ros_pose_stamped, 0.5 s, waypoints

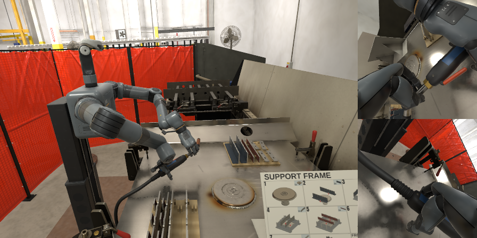R 414 -172 66, 28 11 -95, -41 91 -1, 57, tips 17 10 124, 27 84 125, 6 84 125, -16 84 121. L 559 -110 149, 30 28 -91, -36 92 16, 11, tips 18 -29 124, 24 -57 125, 6 -56 124, -13 -53 120. Base. Camera 423 -1101 714, 7 94 -34, 99 -10 -5
right_pose: {position: {x: 0.4145, y: -0.1715, z: 0.0661}, orientation: {x: -0.209, y: 0.966, z: 0.026, w: 0.150}}
right_gripper: {position: 0.0574}
right_thumb: {thumb_x: 0.0168, thumb_y: 0.0101, thumb_z: 0.1239}
right_index: {index_x: 0.0269, index_y: 0.0838, index_z: 0.1248}
right_middle: {middle_x: 0.0056, middle_y: 0.0842, middle_z: 0.1247}
right_ring: {ring_x: -0.0159, ring_y: 0.0843, ring_z: 0.1211}
left_pose: {position: {x: 0.5587, y: -0.1097, z: 0.1493}, orientation: {x: -0.168, y: 0.963, z: 0.113, w: 0.178}}
left_gripper: {position: 0.0106}
left_thumb: {thumb_x: 0.0178, thumb_y: -0.0293, thumb_z: 0.1237}
left_index: {index_x: 0.0243, index_y: -0.0567, index_z: 0.1252}
left_middle: {middle_x: 0.0056, middle_y: -0.0561, middle_z: 0.1244}
left_ring: {ring_x: -0.0131, ring_y: -0.0533, ring_z: 0.1205}
base: {forward: 0.0000, left: 0.0000, turn_left: 0.000}

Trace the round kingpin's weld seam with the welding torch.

right_pose: {position: {x: 0.4194, y: -0.1700, z: 0.0503}, orientation: {x: -0.208, y: 0.966, z: 0.025, w: 0.150}}
right_gripper: {position: 0.0576}
right_thumb: {thumb_x: 0.0168, thumb_y: 0.0098, thumb_z: 0.1239}
right_index: {index_x: 0.0268, index_y: 0.0840, index_z: 0.1248}
right_middle: {middle_x: 0.0056, middle_y: 0.0840, middle_z: 0.1246}
right_ring: {ring_x: -0.0161, ring_y: 0.0837, ring_z: 0.1211}
left_pose: {position: {x: 0.5598, y: -0.1079, z: 0.1512}, orientation: {x: -0.169, y: 0.963, z: 0.114, w: 0.174}}
left_gripper: {position: 0.0000}
left_thumb: {thumb_x: 0.0163, thumb_y: -0.0593, thumb_z: 0.1117}
left_index: {index_x: 0.0223, index_y: -0.0364, index_z: 0.1160}
left_middle: {middle_x: 0.0056, middle_y: -0.0495, middle_z: 0.1218}
left_ring: {ring_x: -0.0130, ring_y: -0.0515, ring_z: 0.1203}
base: {forward: 0.0001, left: 0.0000, turn_left: 0.000}
